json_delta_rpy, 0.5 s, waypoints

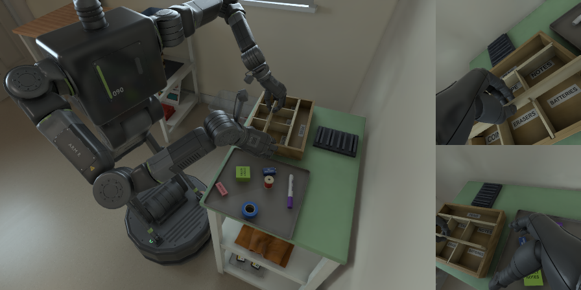R 421 205 966, -44 56 -70, 89 37 -26, 96, tips 15 -12 123, 21 106 124, 4 106 125, -13 107 122, -28 104 102. L 334 433 890, -1 -4 -100, -94 -33 2, 0, tips 15 -39 125, 21 -54 124, 3 -54 125, -10 -40 66, -21 -40 59. Base. Camera 739 -277 1565, -48 46 -74, 73 68 -5

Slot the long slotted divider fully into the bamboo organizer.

{"right": {"position": {"x": -0.3, "y": 0.2, "z": 0.1}}, "left": {"position": {"x": 0.2, "y": -0.4, "z": -6.4}, "thumb": {"thumb_x": 0.5, "thumb_y": -13.1, "thumb_z": -4.9}, "index": {"index_x": 0.2, "index_y": 4.1, "index_z": -1.8}, "middle": {"middle_x": 1.8, "middle_y": 5.1, "middle_z": -2.8}, "ring": {"ring_x": -0.1, "ring_y": 0.0, "ring_z": -0.4}, "little": {"little_x": 0.3, "little_y": 0.0, "little_z": 0.0}}, "base": {"forward": -0.1, "left": 0.1, "turn_left": 0.0}}
